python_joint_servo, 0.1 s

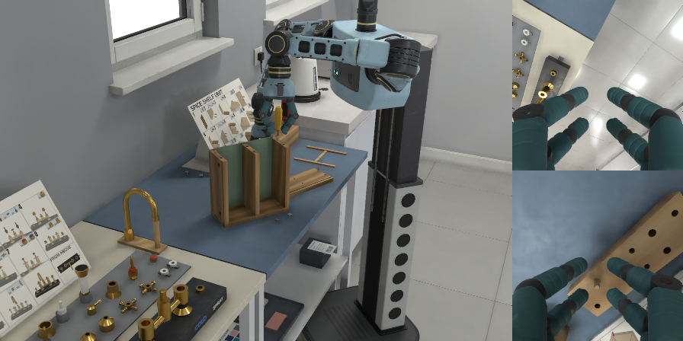R joints 56 82 -109 115 -124 47 -129, 280 -361 877, 0 0 -100, 100 -4 0, 18, tips 19 -18 132, 19 17 131, -19 17 132, -19 -18 131. L joints 136 58 -124 103 -78 94 -158, 473 325 1272, 8 18 -98, -96 28 -3, 18, tips 19 17 131, 19 -17 131, -19 -17 131, -19 17 131. Torso joints 873. Base. Camera 1010 1743 1869, -29 -86 -43, -95 32 0
right.servo_j([0.977, 1.426, -1.899, 2.014, -2.171, 0.823, -2.251])
right.gripper.move(0.018)
right.move_thumb(0.019, -0.018, 0.132)
right.move_index(0.019, 0.017, 0.131)
right.move_middle(-0.019, 0.017, 0.132)
right.move_ring(-0.019, -0.018, 0.131)
left.servo_j([2.367, 1.005, -2.161, 1.792, -1.354, 1.638, -2.765])
left.gripper.move(0.018)
left.move_thumb(0.019, 0.017, 0.131)
left.move_index(0.019, -0.017, 0.131)
left.move_middle(-0.019, -0.017, 0.131)
left.move_ring(-0.019, 0.017, 0.131)
torso.move(0.873)
base.move(0.000, 0.000, 0.000)

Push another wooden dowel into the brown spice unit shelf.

right.servo_j([0.953, 1.390, -1.908, 1.973, -2.191, 0.792, -2.231])
right.gripper.move(0.007)
right.move_thumb(0.019, -0.014, 0.130)
right.move_index(0.019, 0.012, 0.129)
right.move_middle(-0.019, 0.012, 0.130)
right.move_ring(-0.019, -0.013, 0.129)
left.gripper.move(0.017)
left.move_thumb(0.019, 0.016, 0.131)
left.move_middle(-0.019, -0.017, 0.132)
